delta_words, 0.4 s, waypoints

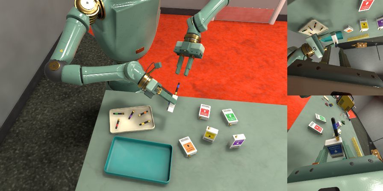R 123 673 557, 81 37 -45, -1 -77 -64, 44. L 161 595 646, -30 59 -75, 80 -27 -53, 26. Camera 791, 1 75 66, 100 -1 0

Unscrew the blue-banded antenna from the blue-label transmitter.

R left 2 up 1 near 1 tipnear 1 ccw 1 tipleft 1 close 10 L left 3 down 4 near 5 tipnear 1 cw 1 tipright 1
